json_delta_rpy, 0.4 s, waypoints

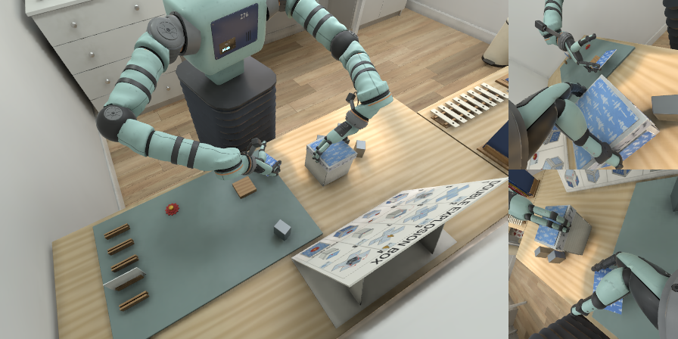R 442 -147 99, -51 82 -26, 63 15 -76, 76, tips 13 -1 105, 17 81 107, 4 94 103. L 559 2 95, -1 0 -100, 17 98 0, 81, tips 13 23 96, 18 -101 97, 3 -100 98. Base. Camera 850 -494 740, -49 34 -80, 63 77 -7

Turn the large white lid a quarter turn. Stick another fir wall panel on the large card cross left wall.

{"right": {"position": {"x": 9.3, "y": 3.1, "z": 10.5}, "rotation": {"roll": -3.4, "pitch": 11.2, "yaw": -1.4}, "grip": 0.96, "thumb": {"thumb_x": 0.0, "thumb_y": 0.2, "thumb_z": -0.2}, "index": {"index_x": 0.2, "index_y": 4.1, "index_z": -1.2}, "middle": {"middle_x": 0.1, "middle_y": 0.2, "middle_z": -0.8}}, "left": {"position": {"x": 0.2, "y": 0.0, "z": -0.7}, "thumb": {"thumb_x": -0.5, "thumb_y": -0.4, "thumb_z": 0.2}, "index": {"index_x": -0.8, "index_y": 4.3, "index_z": 1.7}, "middle": {"middle_x": -0.2, "middle_y": 0.8, "middle_z": 0.2}}, "base": {"forward": 0.2, "left": -0.4, "turn_left": 0.0}}
